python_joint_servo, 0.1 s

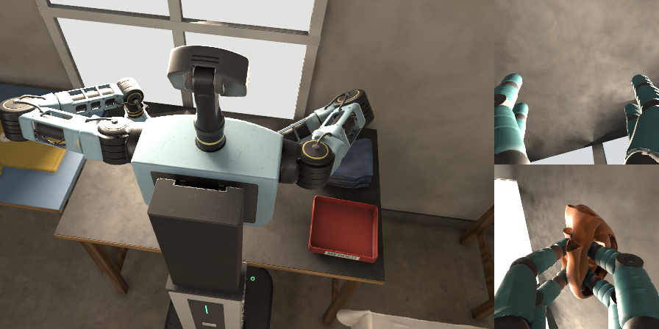R joints 82 30 -126 137 -157 88 124, 339 -95 891, 57 -2 -82, -82 2 -57, 3, tips 19 -10 132, 19 9 132, -19 9 131, -19 -10 133. L joints 73 87 -94 134 -105 76 115, 327 304 931, 0 0 -100, 41 91 0, 112, tips 19 66 131, 19 -66 131, -19 -66 131, -19 66 131. Torso joints 760. Base. Camera -510 -138 2048, 57 6 -82, 13 -99 2
right.servo_j([1.423, 0.516, -2.207, 2.386, -2.738, 1.540, 2.167])
right.gripper.move(0.003)
right.move_thumb(0.019, -0.010, 0.132)
right.move_index(0.019, 0.009, 0.132)
right.move_middle(-0.019, 0.009, 0.131)
right.move_ring(-0.019, -0.010, 0.133)
left.servo_j([1.273, 1.510, -1.635, 2.336, -1.840, 1.323, 2.005])
left.gripper.move(0.112)
left.move_thumb(0.019, 0.066, 0.131)
left.move_index(0.019, -0.066, 0.131)
left.move_middle(-0.019, -0.066, 0.131)
left.move_ring(-0.019, 0.066, 0.131)
torso.move(0.760)
base.move(0.000, 0.000, 0.000)

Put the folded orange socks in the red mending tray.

right.servo_j([1.424, 0.516, -2.207, 2.385, -2.738, 1.540, 2.167])
right.gripper.move(0.000)
right.move_thumb(0.019, 0.004, 0.125)
right.move_index(0.019, -0.011, 0.122)
right.move_middle(-0.019, -0.009, 0.122)
right.move_ring(-0.019, 0.012, 0.122)
left.move_thumb(0.019, 0.066, 0.132)
left.move_ring(-0.019, 0.066, 0.132)
base.move(-0.008, 0.000, 0.000)
